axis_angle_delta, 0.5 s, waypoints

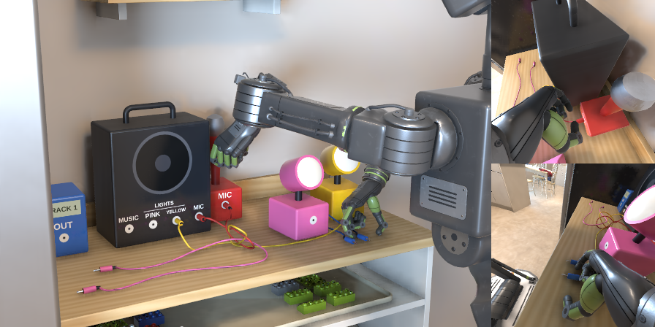R 395 -42 7, -39 8 -92, 20 98 0, 37, tips 14 11 113, 15 83 114, 7 44 74, -10 40 66, -22 39 59. L 670 167 162, 43 -28 -86, -6 -96 28, 11, tips 17 -28 106, 17 -66 107, 6 -43 75, -10 -40 66, -21 -39 60. Base. Camera -835 1151 627, 80 -55 -25, -57 -82 0

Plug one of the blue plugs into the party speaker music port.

right position: 0.0 1.7 -0.4; rotation: -0.45 -0.66 -0.59 0.7; gripper: 3.8; thumb: 0.1 -0.1 0.0; index: 0.0 0.0 0.0; middle: 0.0 0.0 0.0; ring: 0.0 0.0 0.0; little: 0.0 0.0 0.0
left position: 0.1 0.2 0.0; rotation: -0.80 0.45 -0.40 0.2; gripper: 1.1; thumb: 0.0 0.1 0.0; index: 0.0 -0.1 0.0; middle: 0.1 -0.1 0.1; ring: 0.0 0.0 -0.1; little: 0.0 0.0 0.0
base: 0.0 0.1 0.0
